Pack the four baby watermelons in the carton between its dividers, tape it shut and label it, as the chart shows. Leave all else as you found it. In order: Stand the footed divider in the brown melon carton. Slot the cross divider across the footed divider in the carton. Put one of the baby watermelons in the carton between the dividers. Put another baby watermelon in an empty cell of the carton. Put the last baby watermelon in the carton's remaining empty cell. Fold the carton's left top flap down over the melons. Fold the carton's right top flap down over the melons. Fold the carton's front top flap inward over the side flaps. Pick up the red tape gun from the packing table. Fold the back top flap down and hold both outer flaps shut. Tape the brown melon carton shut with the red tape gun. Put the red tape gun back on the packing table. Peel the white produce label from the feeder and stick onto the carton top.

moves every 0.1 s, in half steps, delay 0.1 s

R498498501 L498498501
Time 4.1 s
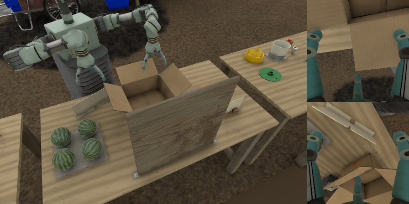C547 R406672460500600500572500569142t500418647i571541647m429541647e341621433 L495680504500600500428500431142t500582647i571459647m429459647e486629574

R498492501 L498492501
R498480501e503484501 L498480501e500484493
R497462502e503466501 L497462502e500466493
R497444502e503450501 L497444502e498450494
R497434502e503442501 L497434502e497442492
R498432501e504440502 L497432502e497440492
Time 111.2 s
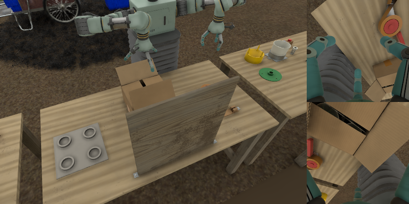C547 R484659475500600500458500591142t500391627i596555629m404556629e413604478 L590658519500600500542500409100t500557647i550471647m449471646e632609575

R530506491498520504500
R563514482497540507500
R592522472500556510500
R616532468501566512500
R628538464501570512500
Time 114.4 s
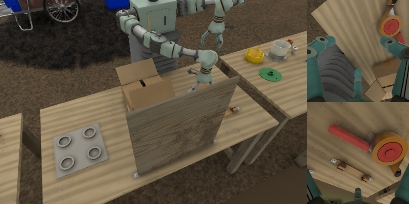C547 R568702458500600500585500552142t500391627i596555629m404556629e502635484 L590659519500600500542500409100t500557647i550471647m449471646e632609575

R497506502
R498518501
R499540503
R499560503
R498570501
R498574501
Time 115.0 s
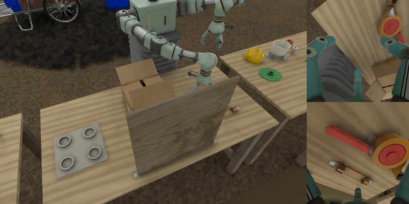C547 R569709458500600500585500552142t500391627i596555629m404556629e504641485 L590659519500600500542500409100t500557647i550471647m449471646e632609575

R498566501
R497558502
R497544502
R495528503
R495516503
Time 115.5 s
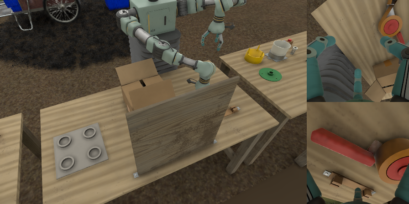C547 R569720458500600500585500552142t500391627i596555629m404556629e507648489 L590659519500600500542500409100t500557647i550471647m449471646e632609575

hold
hold
Rt500504504i496498503m505497503
Rt500505504i495497503
hold
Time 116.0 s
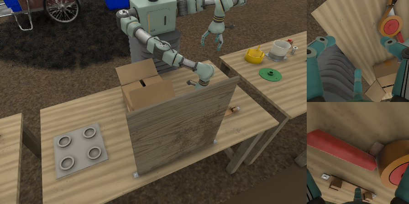C547 R569723458500600500585500552142t500391628i595555630m405555630e508649490 L590659519500600500542500409100t500557647i550471647m449471646e632609575

Rt500506504i497498501m503498501
Rt500507505i496497502m504497502
Ri495497503m505497503
Rt500504504i495497504m505497504
Rt500498499i496498504m504498504
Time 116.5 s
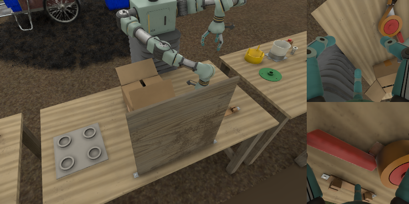C547 R569723458500600500585500552142t500401635i586549635m414550635e508649490 L590659519500600500542500409100t500557647i550471647m449471646e632609575

hold
Ri496498504m504498504
Ri495497504m505497504
Ri494497504m506497504
Ri494497504m506496504
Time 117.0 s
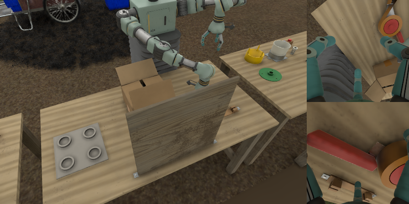C547 R569723458500600500585500552142t500398634i581546640m420547640e508649490 L590659519500600500542500409100t500557647i550471647m449471646e632609575

Ri495497504m505497504
Ri496497503m504497503
Ri495497503m504498503
Ri494497503m506497503
Ri495497502m505497502
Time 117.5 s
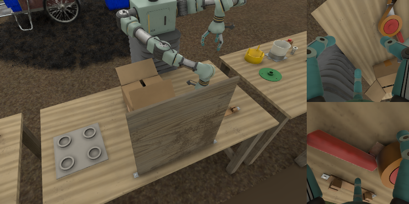C547 R569723458500600500585500552142t500398634i574543645m426543645e508649490 L590659519500600500542500409100t500557647i550471647m449471646e632609575

Ri496498501m505497501
Ri495497500m505497500
Ri496498500m504498500
Ri496498500m504498500
Ri496498500m504498500
Ri496498500m504498500
Ri496498500m504498500
Ri496498500m504498500
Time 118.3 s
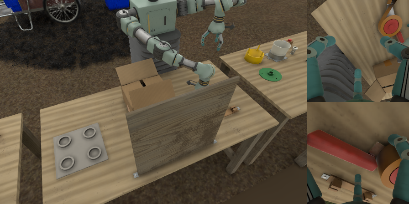C547 R569723458500600500585500552142t500399634i561536647m439536647e508649490 L590659519500600500542500409100t500557647i550471647m449471646e632609575

Ri497498500m503498500
Ri497498500m503498500
Ri496498500m504498500
Ri496498500m504498500
Ri496498500m504498500
Ri496498500m504498500
Ri496498500m504497500
Ri496498500m504497500
Ri496497500m504497500
Ri496497500m504498500
Ri496497500m504498500
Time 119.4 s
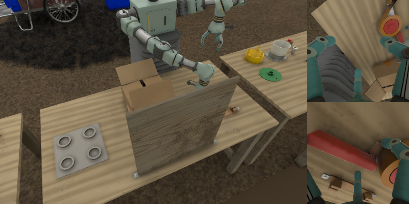C547 R569723458500600500585500552128t500398634i550529647m450529647e508649490 L590659519500600500542500409100t500557647i550471647m449471646e632609575

Ri496498500m504498500
Ri496498500m504498500
Ri496498500m504498500
Ri496497500m504497500
Ri496497500m504497500
Ri496497500m504497500
Ri496498500m504498500
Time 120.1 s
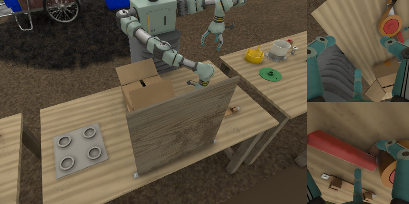C547 R569723458500600500585500552118t500398634i543525647m457525647e508649490 L590659519500600500542500409100t500557647i550471647m449471646e632609575

Ri496498500m504498500
Ri495498500m504498500
Ri495498500m504498500
Ri496498500m504498500
Ri496497500m505497500
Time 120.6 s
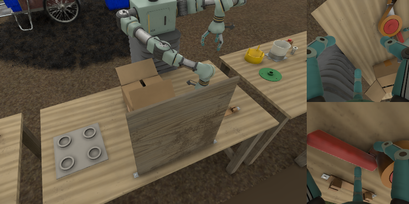C547 R569723458500600500585500552109t500398634i537522647m462522647e508649490 L590659519500600500542500409100t500557647i550471647m449471646e632609575

Ri496497500m505497500
Ri496497500m505497500
Ri495497500m505497500
Ri495497500m505497500
Ri495497500m505497500
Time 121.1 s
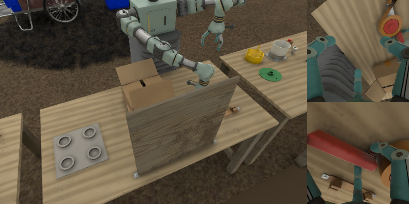C547 R569723458500600500585500552098t500399634i531517647m470517647e508649490 L590659519500600500542500409100t500557647i550471647m449471646e632609575

Ri495497500m505497500
Ri495497500m505497500
Ri495497500m505497500
Ri495497500m505497500
Ri495497500m505497500
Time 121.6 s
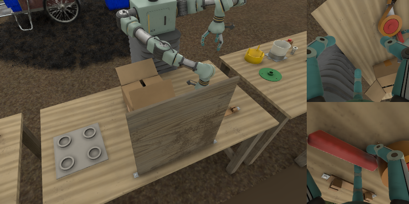C547 R569723458499600500585501552087t500399634i524513647m477513647e508649490 L590659519500600500542500409100t500557647i550471647m449471646e632609575

R495496503499500498500i495497500m505497500
Ri495497500m505497500
Ri495497500m505497500
Ri495497500m503499500
Rt500514507i497499498m503498498
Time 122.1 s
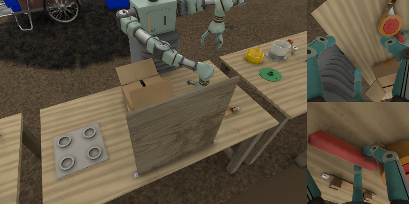C547 R569723458500600500585500552079t500399634i518510647m482510647e507649489 L590659519500600500542500409100t500557647i550471647m449471646e632609575

Rt500537513i493497496m507496496
R495498503t500540513i489494494m512493494
Rt500529509i486492493m514493493
Rt500513503i483493492m517494492
Ri485496494m514496494
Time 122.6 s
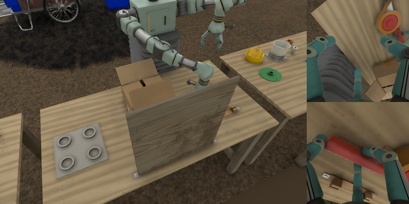C547 R569722458500600499585501552057t500428646i517510646m484509646e507649489 L590658519500600500542500409100t500557647i550471647m449471646e632609575

Rt500508501i488498495m512498495
hold
hold
Rt500509502i477491488m523491488
Rt500517501i465484475m534484476
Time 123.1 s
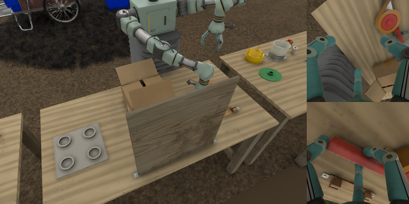C547 R570722458500600500585500552057t500431646i517512647m484512647e507649489 L590659519500600500542500409100t500557647i550471647m449471646e632609575

Rt500530500i456479461m543479462
Rt500530499i456480461m543480462
Ri456481461m544481461
Ri460484469m540484469
Rt500525500i460485471m539485471
Rt500524500i460485471
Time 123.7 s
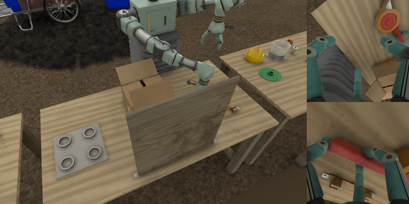C547 R570722458500600500585500552054t500436646i516514647m485514646e507649489 L590659519500600500542500409100t500557647i550471647m449471646e632609575

R494496502i459485471m540485471
R494488502i458485470m541485470
R494476502
R494462502i457483467m542483468
R495450503t500522499i456481465m542482467
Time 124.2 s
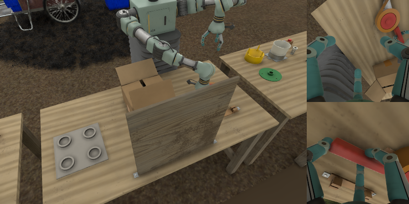C547 R569720458499600499585501552055t500439646i516516648m485516647e506647488 L590659519500600500542500409100t500557647i550471647m449471646e632609575

R495446503m543481465
R496454505m542481467
R495462503i457482466
hold
R495484503505500497500
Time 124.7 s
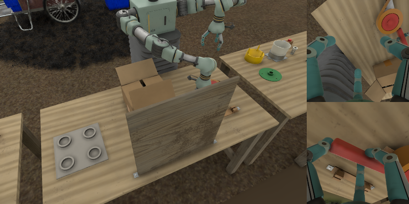C547 R569713458499600499585502552054t500439646i516516648m485516647e505643486 L590658519500600500542500409100t500557647i550471647m449471646e632609575

R497490502i456482465
R497492502504500495500
hold
hold
hold
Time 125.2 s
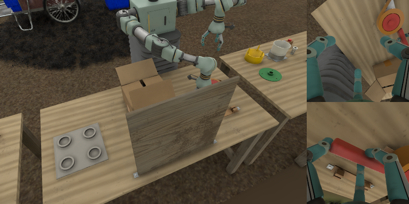C547 R569712458500600500585501552055t500439646i516516648m485516647e505642486 L590659519500600500542500409100t500557647i550471647m449471646e632609575

hold
R495484503
R492470503
R483442504504498492500
R472418505505494489500
R452392504508490483500
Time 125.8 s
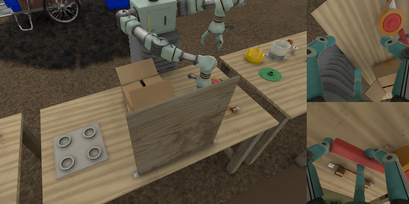C547 R569709458500600500585500552055t500439646i516516648m485516647e503640485 L590659519500600500542500409100t500557647i550471647m449471646e632609575

R437376504510486479500
R426366504510484476500
R421364505512482475500
R421364505515482475500
R421364505515480475500
